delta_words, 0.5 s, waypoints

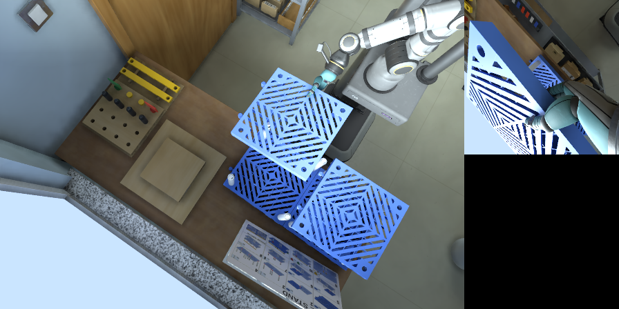R 262 968 420, -57 -12 -81, -7 99 -10, 21, tips 18 21 106, 20 56 104, 4 55 102. Base. Camera 1264, 0 98 22, 100 1 0

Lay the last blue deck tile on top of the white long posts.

R left 2 away 1 tipaway 0 close 15t501534487i498484495m500487494 B491515500
